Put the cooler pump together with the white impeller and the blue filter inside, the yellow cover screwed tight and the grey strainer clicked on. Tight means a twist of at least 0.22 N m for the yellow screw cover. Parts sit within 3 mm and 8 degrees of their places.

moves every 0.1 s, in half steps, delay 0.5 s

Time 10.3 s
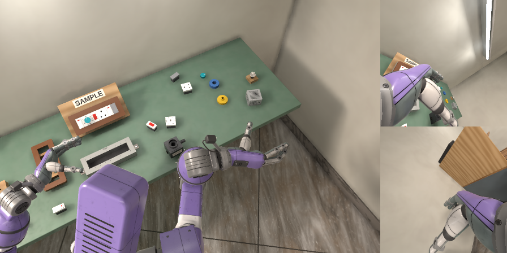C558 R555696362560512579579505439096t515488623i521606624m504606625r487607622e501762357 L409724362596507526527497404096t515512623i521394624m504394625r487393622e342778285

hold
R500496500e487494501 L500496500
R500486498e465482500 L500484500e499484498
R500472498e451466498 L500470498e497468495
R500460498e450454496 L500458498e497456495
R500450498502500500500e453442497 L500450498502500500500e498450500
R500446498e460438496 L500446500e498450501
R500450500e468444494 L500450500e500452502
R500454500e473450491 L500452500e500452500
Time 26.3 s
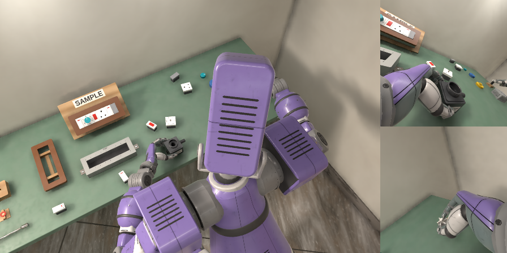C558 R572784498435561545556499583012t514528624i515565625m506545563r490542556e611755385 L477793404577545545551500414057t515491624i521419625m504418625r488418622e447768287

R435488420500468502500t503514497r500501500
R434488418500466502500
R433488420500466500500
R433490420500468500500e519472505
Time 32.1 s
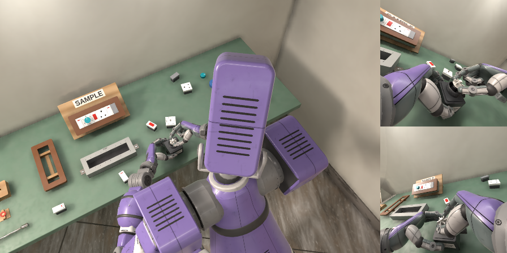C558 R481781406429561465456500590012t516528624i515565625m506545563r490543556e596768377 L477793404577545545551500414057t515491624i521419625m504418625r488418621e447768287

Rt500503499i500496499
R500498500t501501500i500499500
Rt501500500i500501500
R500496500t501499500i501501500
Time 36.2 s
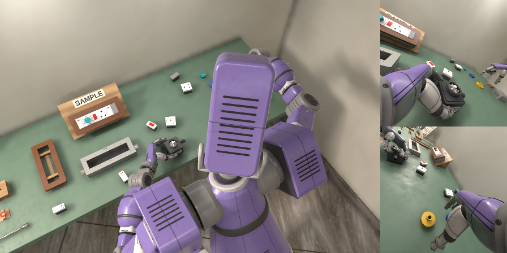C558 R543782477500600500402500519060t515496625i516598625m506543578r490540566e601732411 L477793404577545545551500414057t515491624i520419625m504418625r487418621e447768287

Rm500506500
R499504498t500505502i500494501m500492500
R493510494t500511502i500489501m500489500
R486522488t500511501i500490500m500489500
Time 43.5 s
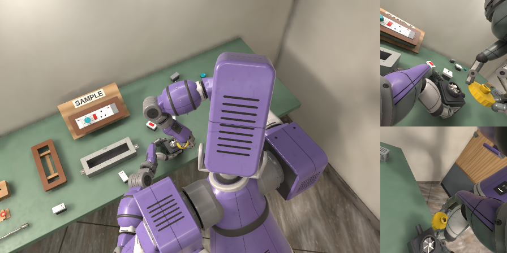C558 R490775401500600500590500457042t516517624i524574626m506574625r490544555e535709417 L477793404577545545551500414056t515490624i521419625m503419625r487419622e447768287

R496516501
R498512501
hold
hold
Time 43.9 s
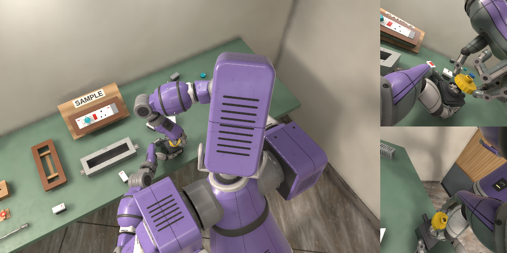C558 R482777405501600500590500457042t516517624i524574626m506574625r490544555e527711413 L477793404577545545551500414056t515490624i521419625m503419625r487419622e447768287

hold
R500502500
R500506500
R500508498
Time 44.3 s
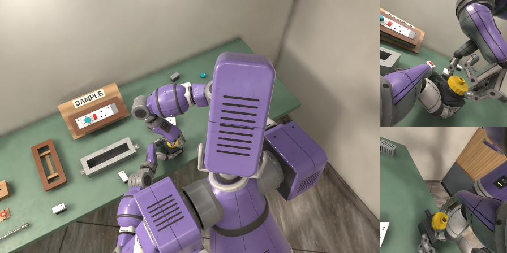C558 R480780405500600500590500457042t515518624i524574626m506574625r490544555e525713411 L477793404577545545551500414056t515490624i521419625m503419625r487419622e447768287

R500508498
R500508500
R500508500
R500506500
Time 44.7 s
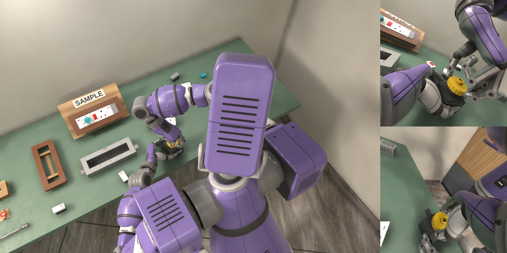C558 R480781405500600500590500457042t515518624i524574626m506574625r490544555e525713411 L477793404577545545551500414056t515490624i521419625m503419625r487419622e447768287

hold
Rt503529492
hold
hold
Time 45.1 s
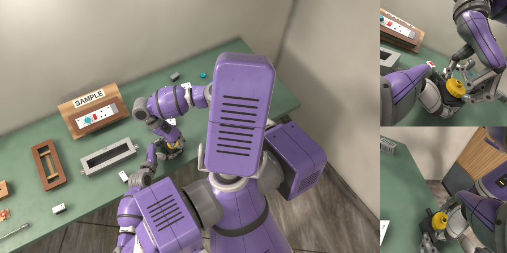C558 R480782405500600500590500457042t515518624i524574626m506574625r490544555e525714411 L477793404577545545551500414056t515490624i521419625m503419625r487419622e447768287

R500502500500504502500
R500502500500516502500
R500502500500542500500
R500504500500576500500
R500504500500598502500
R500502500500606502500
R502504500500608500500
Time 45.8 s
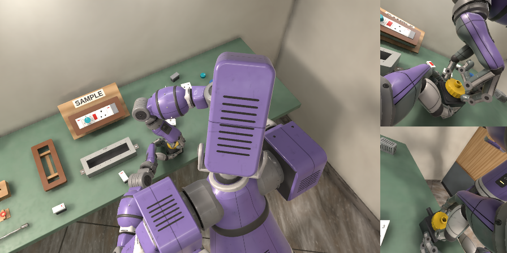C558 R480783405500600500590500456042t515518624i525574626m506574625r490544555e525715411 L477793404577545545551500414056t515490624i521420625m503419625r487419622e447768287

R502504500500606500500
R502504500498606501500
R502506500498608501500
R502506500500608502500
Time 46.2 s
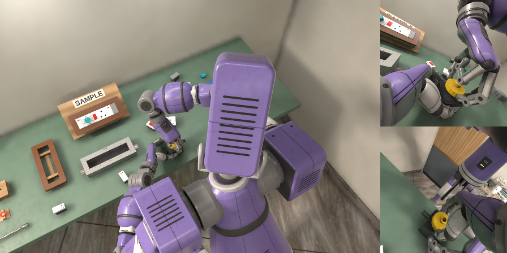C558 R480783405500600500560501420042t515518624i525574626m506574625r490544555e532718414 L477793404577545545551500414056t515491624i521420625m503419625r487419622e447768287

R502506499500606500500t505529493
R502508499500606500500
R502510499500606502500
R503510497500604502500
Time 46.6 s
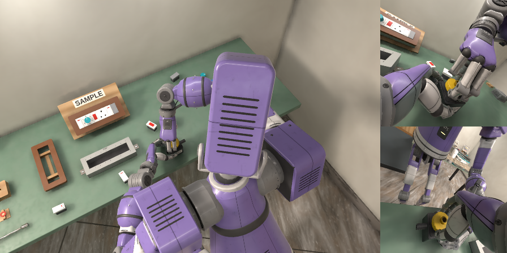C558 R480783405500600501487501401042t515517624i525574625m506574625r490544555e550722420 L477793404577545545551500414056t515491624i521420625m503419625r487419622e447768287

R503510497498606501500
R503510497498608501500
R503512497500608500500
R501512496500608500500 Lt502468495i499517498m501510498r500505499
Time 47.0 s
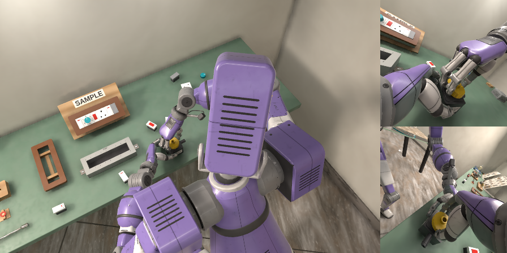C558 R480783406501600501421501439042t515517624i524574625m506574625r490544555e569722422 L477793404577545545551500414056t515491624i521420625m503419625r487419622e447768287

R500512498500608500500
R500512498500610500500
R501512496500606500500
R499512498500606498500
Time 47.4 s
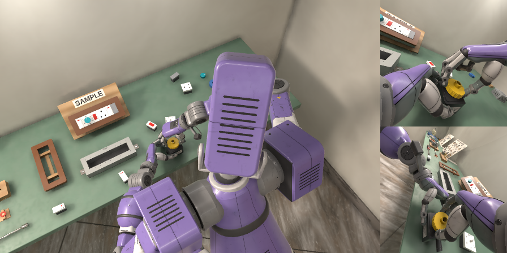C558 R480783406500600500401500510041t514517624i524574625m506574625r490544555e577726421 L477793404577545545551500414056t515491624i521420625m503419625r487419622e447768287

R499512496500582498500t506529493
R499512496500544498500
hold
hold
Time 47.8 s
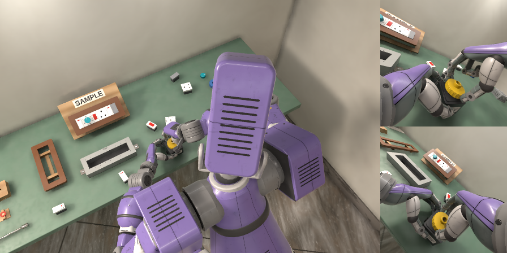C558 R480783406499600500437500578041t514517624i524574625m506574625r490544555e567740415 L477793404577545545551500414056t515491624i520420626m504419625r487419621e447768287

R500500500500500500500
hold
hold
L500500500
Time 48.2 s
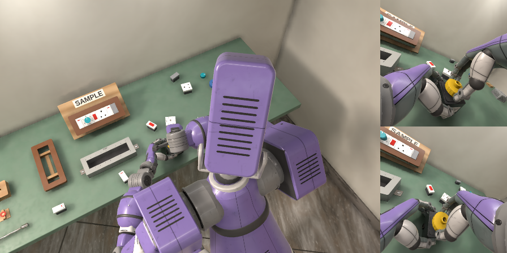C558 R480784406499600500488499599041t514518624i524574625m506574625r490544555e554748407 L477793404577545545551500414056t515491625i520420626m504419625r487419621e447768287

R500500500
hold
hold
hold
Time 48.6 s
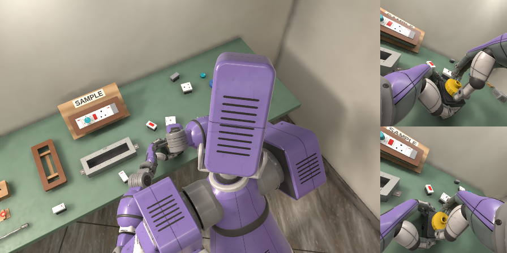C558 R481783406499600501489499599042t516518624i524574626m506574625r490544555e553748407 L477793404577545545551500414056t515491625i520420626m504419625r487419621e447768287

R500500500
hold
hold
hold
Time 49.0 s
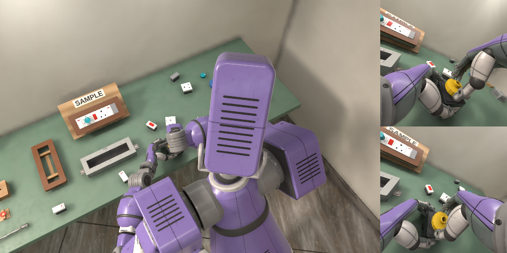C558 R481783406499600500489499599042t516517624i524574626m506574625r490544555e554748407 L477793404577545545551500414056t515491625i520420626m504419625r487419621e447768287

hold
R499506498t502517497i498491498m500492498
R497512497499498498500t500502500i500499500m500499500
R499510498499494498500t500499500i500501500m500501500
R499508498499484498500t501499500i500501500m500501500
R500504500500448500500t501498500i500502500m500501500
R500502500500410500500t500497500i500502500m500502500e579460540
R502500500500390500500t499495500i500506500m501506500r500498503
R502500499500388500500t499497500i500504500r500497506
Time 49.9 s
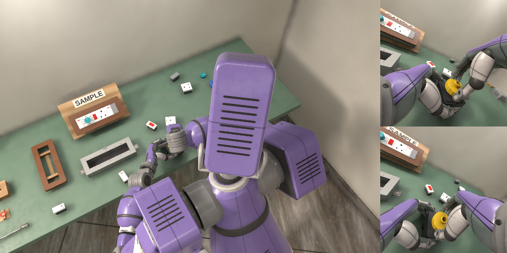C558 R481784406499600500488499599043t516517624i524575625m506574625r490544555e553748407 L477793404577545545551500414056t515491625i520420626m504419625r487419621e447768287

R502500499500386502500t499499500m500502500r500498507e574438533
R502498499498388501500r500499506
R501498502498398501500t499501500i499499500r500500504e524432527
R500498500498408501500m501498500r500500503
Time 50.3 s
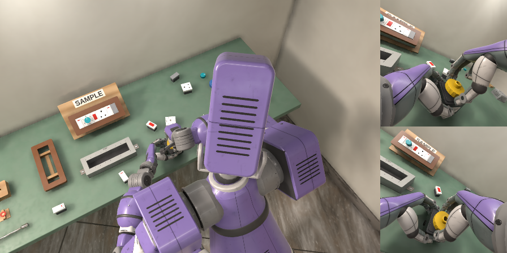C558 R480785405500600500454500589048t517514624i524577626m506577625r490544555e562745411 L477793404577545545551500414056t515491625i520420626m504419625r487419621e447768287

R500500500498414501500
R500500502500418500500m501497499
R499498504500416500500
R498498501498408500500
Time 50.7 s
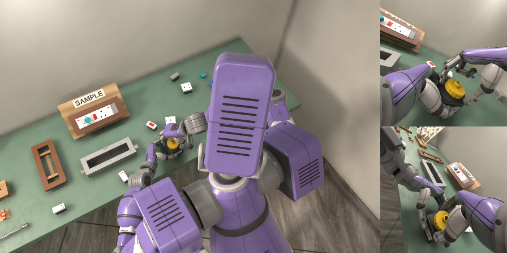C558 R481785405501600501404501527056t516511624i524582626m505583626r490541563e577732418 L477793404577545545551500414056t515491625i520420626m504419625r487419621e447768287

R498498500498394500500m500501500
R499500498500388500500e407504491
R500500500500386500500
R500500500500388500500
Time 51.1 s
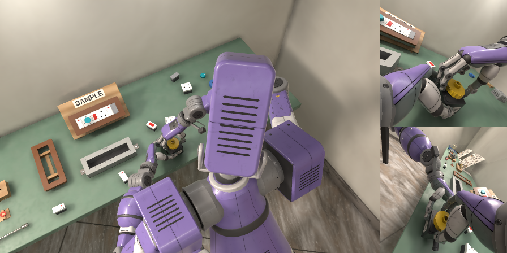C558 R481785405500600501407501464054t515512624i523581626m507581625r490541566e575723422 L477793404577545545551500414056t515491625i520420626m504420625r487419621e447768287

R500500500500388498500e391482475
R500500500502386499500e392470471
R500500502502386499500
R500500502502388499500
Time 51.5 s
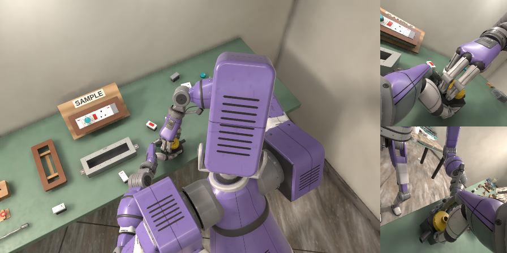C558 R481785405500600501454500411054t515512624i523581626m507581625r490541566e560724421 L477793404577545545551500414056t515491625i520420626m504420625r487419621e447768287

R500500500505390497500e438480468
R500500500505422497500
R501500502502462499500
hold
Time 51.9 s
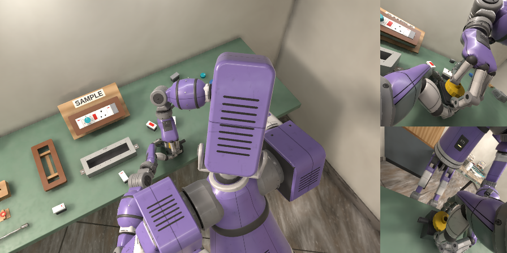C558 R480785405499600499535500406054t515512624i523581626m507581625r490541566e538721417 L477793404577545545551500414056t515491625i520420626m504420625r487419621e447768287

hold
Rt500501500i500499500m500499501
R498500500502502500500t500505500i500495500m500495501
R500500500502504500500m500495500
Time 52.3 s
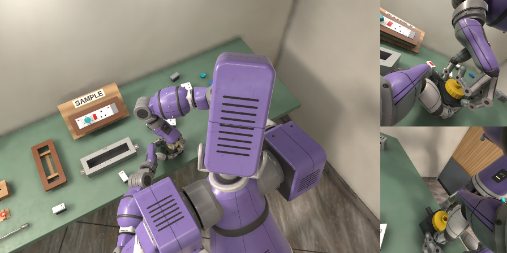C558 R480784405499600499588500453054t515512624i523581626m507581625r490541566e526717411 L477793404577545545551500414056t515491625i520420626m504420625r487419621e447768287

R500500500500504500500t500505500i500495500m500494500
R500500500500508500500t500499500i500494500m500499500
R500500500500520500500t500503499i500498499m500499499
R500502500500554500500t501510499i500496499m499496499r500500498
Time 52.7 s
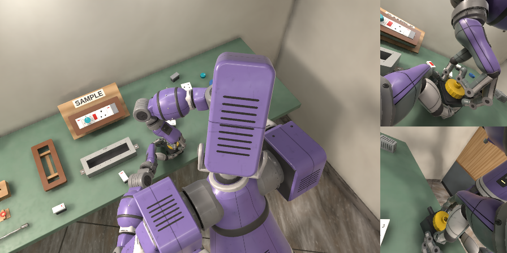C558 R481785405500600500590500456053t515513624i523581626m507581626r490541566e525717410 L477793404577545545551500414056t515491625i520420626m504420625r487419621e447768287

R500502502500590500500t502517498i499493499m499492498r500500497e542512523
R500500502498606500500t502517497i499492499r500500497
R502500500498612501500t502518497i499490499m500491498r500500497
R502500500500614502500i499489498r500500497e598514537
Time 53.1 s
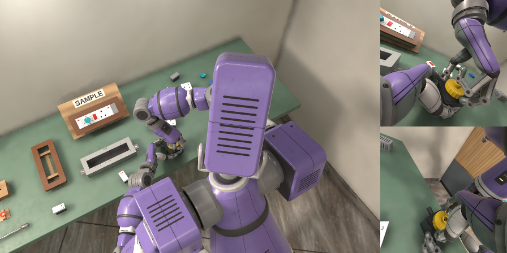C558 R480784405499600500588501452046t515515625i524576626m507577626r490541566e526717411 L477793404577545545551500414056t515491625i520420626m504420625r487419621e447768287

R502500500500612500500
R500500500498612501500r500501497e607504526
R502500500498612501500
R502500500500608502500
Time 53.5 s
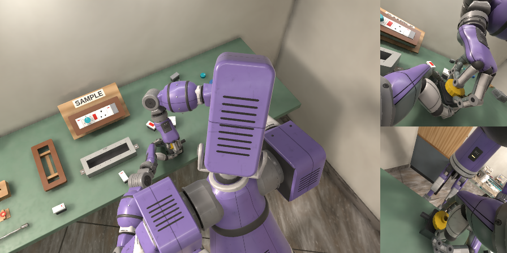C558 R480785405500600500541500409043t515518624i524576626m506576625r490541563e533720415 L477793404577545545551500414056t515491625i520420626m504420625r487419621e447768287

R502502500500606502500t503518497r500501498
R502502500500594502500e562476507
R502502499500586502500e547484503
R502500499500580500500
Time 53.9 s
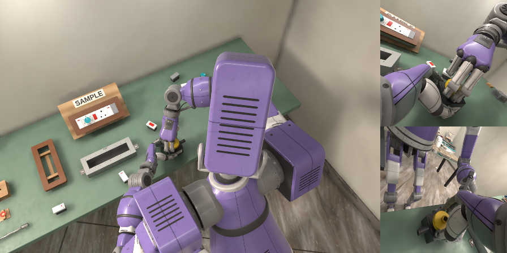C558 R480785406500600500462501408043t514518624i524575625m506575625r490541559e554722421 L477793404577545545551500414056t515491625i520420626m504420625r487419621e447768287

R501500496500580500500
R501502496500582502500
R500502498500588502500
R500500498500600500500t505518497r500501499
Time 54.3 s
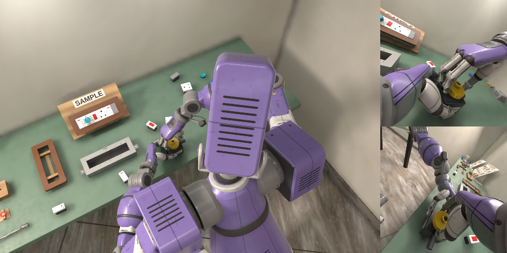C558 R480785406501600500410501456043t515518624i524575625m506575625r490542557e571719423 L477793404577545545551500414056t515491625i520420626m504420625r487419621e447768287

R499500498502608500500
R499500498502610500500
R499500498502612500500e411556468
R498500500502610499500
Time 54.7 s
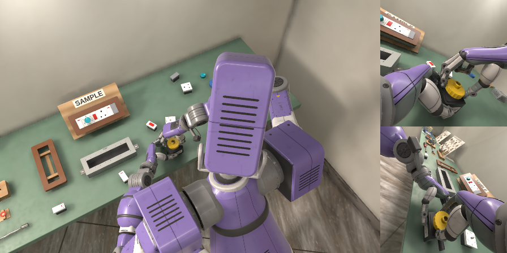C558 R481785406500600499401500514043t514518624i524575625m506575625r490542557e576723422 L477793404577545545551500414056t515491625i520420626m504420625r487419621e447768287

R499500498500596498500
R499498498500554498500
hold
R499500498502502500500
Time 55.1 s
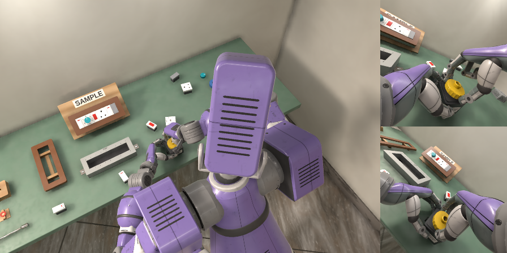C558 R481785406499600499440500580043t515517625i524575625m506575625r490543556e568736417 L477793404577545545551500414056t515491625i520420626m504420625r487419621e447768287

hold
hold
R498498500500498500500t502511498i499494499m500495499
R498498500500496500500t500502500i500499500m500499500
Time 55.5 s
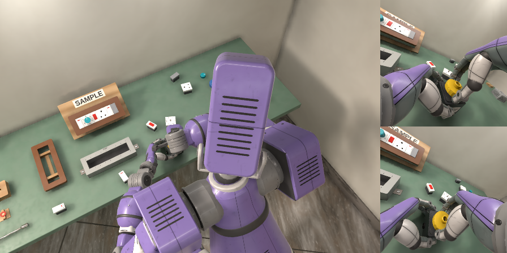C558 R481785406500600499489501599043t515517625i524575625m506575625r490543556e553745410 L477793404577545545551500414056t515491625i520420626m504420625r487419621e447768287

R500496502500494500500t500499500i500501500m500501500
R500494502500484500500t500499500i500501500m500502500e512484511
R500496502500448500500t500498500i500502500m500502500
R500500502500412500500t500498500i500503500m500503500
R504500501500392500500t500496500i500504500m500504500r500499503e589448539
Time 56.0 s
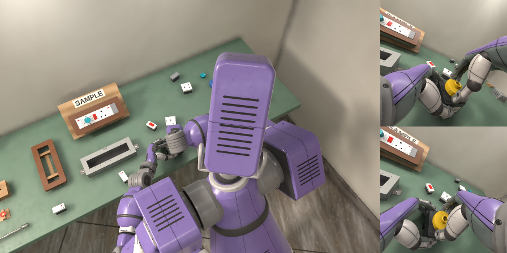C558 R481785406499600500489500599043t515517625i524575625m506575625r490543556e553745410 L477793404577545545551500414056t515491625i520420626m504420625r487419621e447768287

R504500501500386500500r500497506
R502500500500386500500t500499500r500497507
R502500500498390500500r500499506e550436523
R500498500498400501500r500500504e520420526
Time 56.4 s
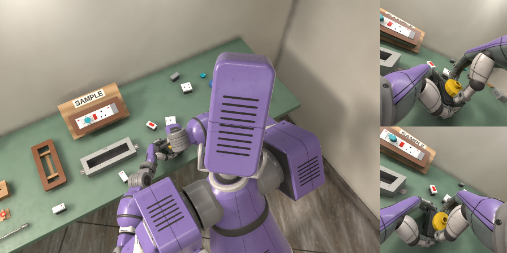C558 R480784406500600500471500596048t515514625i524577626m506577625r490543556e557742412 L477793404577545545551500414056t515491625i520420626m504420625r487419621e447768287

R500498500497412503500t500501500e491402527
R501500502498420501500e474406522
R500498506500428500500r500500501
R499498506500430500500e470480505
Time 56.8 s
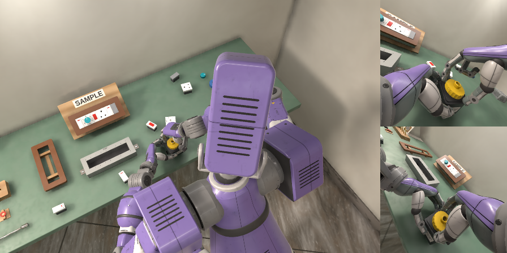C558 R480784406501600501411501546055t515511625i524581626m506581625r490540561e573731419 L477793404577545545551500414056t515491625i520420626m504420625r487419621e447768287

R500500502500430500500
R498500501500418500500
R500500500498402500500e436530490
R500500500498390500500
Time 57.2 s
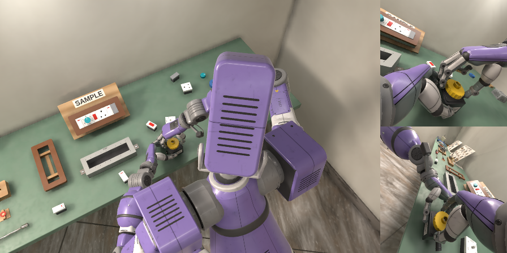C558 R481784405501600500402501481054t515512625i524581625m506581625r490540565e573713424 L477793404577545545551500414056t515491625i520420626m504420625r487419621e447768287

R499500498500390500500
R499502498500388500500e393504475
R500500500500386498500
R500500502502386499500
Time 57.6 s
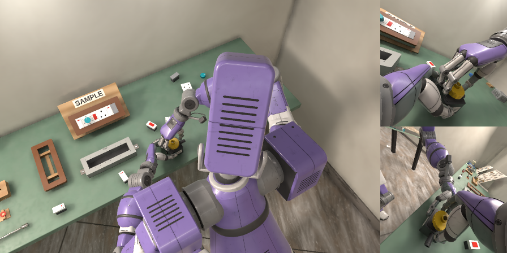C558 R481784406500600501425501434054t515512625i524581625m506581625r490540566e566713424 L477793404577545545551500414056t515491625i520420626m504420625r487419621e447768287

R500500500504388499500e409486459
R502500500504386499500
R501500502504388499500
R501502502503422497500
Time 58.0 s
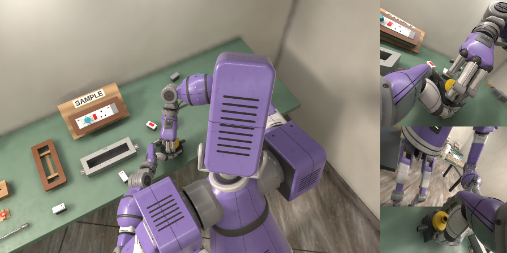C558 R480784406499600499495499400054t515512625i524581625m506581625r490540566e547717421 L477793404577545545551500414056t515491625i520420626m504420625r487419621e447768287

Re482488491
hold
R500500502502500500500 Lt502468494i501516498m499509498r501504500
Rt500502500i500498500m500498500
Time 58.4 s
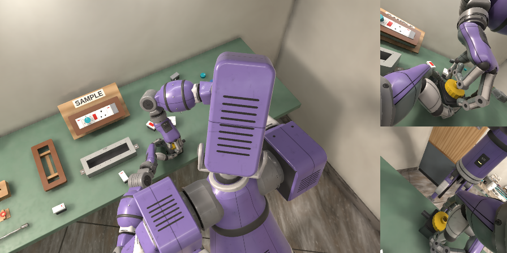C558 R480784406499600499570500428054t515512625i524581625m506581625r490540566e529715413 L477793404577545545551500414056t515491625i520420626m504420625r487419621e447768287

Rt500505500i500495500m500495500
R500500500500502500500i500495500m500495500
Rt500505500i500495500m500495500
R500500500500504500500t500504500i500495500m501500500
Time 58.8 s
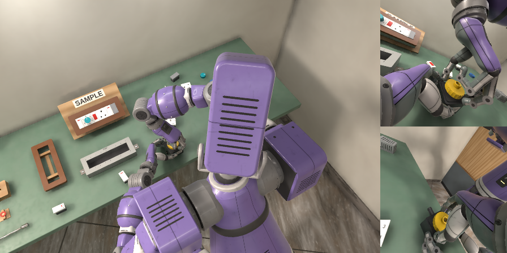C558 R481784406500600500590500456054t515512625i524581625m506581625r490540566e524713411 L477793404577545545551500414056t515491625i520420626m504420625r487419621e447768287

R500502500500508500500t500503499i500498499m500498499
R500502502500516500500t500509498i499496499m500495498r500500498
R500502502500546500500t501516497i499493499m499491498r500500497
R500500500500584500500t502517497i499492499r500500497
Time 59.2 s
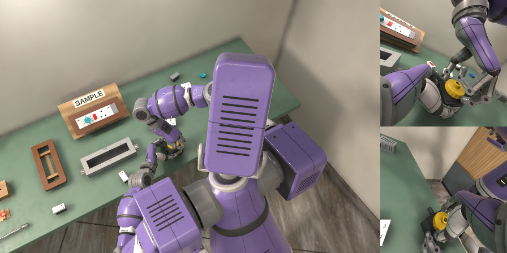C558 R480784406500600500590500456047t515516625i524577626m506578625r490540566e524713411 L477793404577545545551500414056t515491625i521420626m503419625r488419622e447768287

R500500500500606500500i499490499m500490498r500500497e564510532
R500500500500610500500t502516497r500500497
R500500500500610502500r500500497e591506539
R500500500500612502500t502517497r500501497
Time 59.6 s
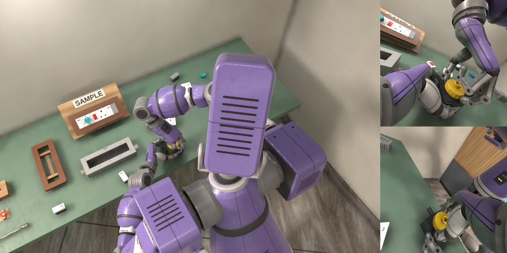C558 R480784406500600500587500450044t515517624i524575625m506577625r490541565e525714411 L477793404577545546551500414056t515491625i521420626m503419625r488419622e447768287

R500500502500610502500e606498530
R501500502500614502500r500501497
R501500502500608502500e595482517
R501500502500602502500e573462512 Li499517497
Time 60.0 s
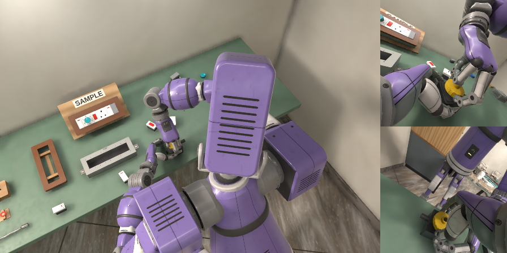C558 R480784406500600501536500407042t515518624i524575626m506576625r490541561e536716417 L477793404577545545551500414056t515491624i521420626m503419625r488419622e447768287

R500500502500590502500r500501499
R500500502500572502500e527452507
R500500500501556502500
R502500500502552500500e497450503
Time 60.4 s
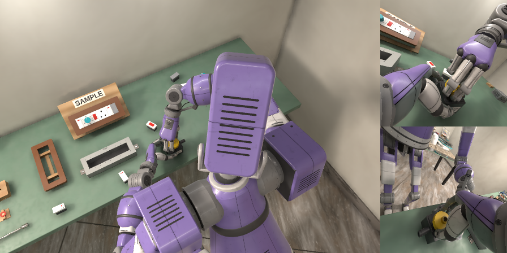C558 R480784406501600501456501410042t516518624i525575626m506576625r490542558e558716423 L477793404577545545551500414056t515490624i521419626m503419625r488419622e447768287

R502500499500554500500
R500502498498560500500
R500500500498566500500
R500500502500572500500
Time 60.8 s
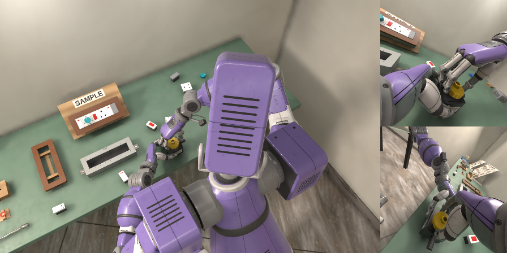C558 R480784406500600500411500455042t516518624i525575626m506576625r490543556e568708425 L477793404577545545551500414056t515490624i521419626m503419625r488419622e447768287

R500500502502586500500
R500500502502602500500e466562487
R500500502500610500500
R500500502500612500500e418550480
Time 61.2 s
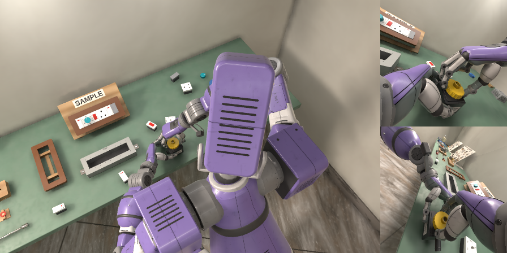C558 R481784406500600500400500493042t516518624i524575626m506576625r490543556e570705425 L477793404577545545551500414056t515490624i521419626m503419625r488419622e447768287

R500500500500614500500
R500500500502606499500
R500500500502568499500e440528477
hold
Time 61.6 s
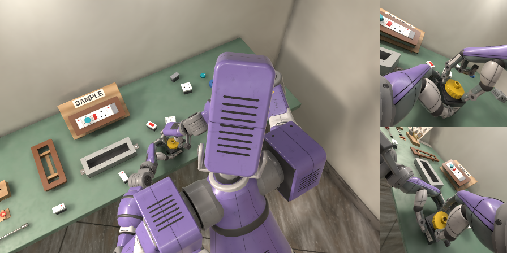C558 R481784406500600500415500553042t516518624i525575626m506576625r490543556e569718423 L477793404577545545551500414056t515490624i521419626m503419625r488419622e447768287

R500498500500504498500
hold
R500500500
Rt500513498i499493499m500494499
